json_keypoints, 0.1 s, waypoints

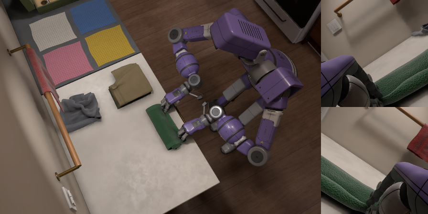R 499 -78 835, 50 4 -86, 86 2 50, 0, tips 16 38 125, 22 54 127, 1 52 126, -13 47 122. L 495 86 835, 50 -3 -87, -87 -2 -50, 1, tips 15 -38 124, 21 -54 126, 9 -54 127, -13 -49 122. Base. Camera 865 578 2415, -20 -39 -90, -89 46 0
{"right": {"points": [439.1, -83.4, 939.1, 490.6, -78.4, 830.3, 508.0, -78.1, 840.5], "thumb": [15.7, 38.1, 124.6], "index": [21.6, 54.3, 126.7], "middle": [0.9, 52.2, 126.4], "ring": [-12.9, 46.5, 121.8]}, "left": {"points": [435.5, 89.0, 939.4, 486.4, 85.8, 830.3, 504.3, 86.2, 840.6], "thumb": [15.4, -38.0, 124.3], "index": [21.4, -53.6, 126.3], "middle": [9.2, -53.6, 126.6], "ring": [-12.6, -48.5, 122.0]}, "base": [0.0, 0.0, 0.000]}

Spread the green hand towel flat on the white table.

{"right": {"points": [439.6, -84.0, 936.7, 489.8, -78.8, 827.4, 507.2, -78.5, 837.2], "thumb": [21.2, 79.9, 100.5], "index": [18.4, 26.6, 112.5], "middle": [5.0, 38.3, 118.6]}, "left": {"points": [434.2, 88.6, 936.2, 485.4, 85.3, 827.3, 502.7, 85.7, 837.2], "thumb": [20.6, -79.0, 101.0], "index": [18.7, -27.7, 113.0], "middle": [4.8, -38.6, 118.2], "ring": [-12.4, -47.9, 121.4]}, "base": [0.2, -0.1, 0.000]}
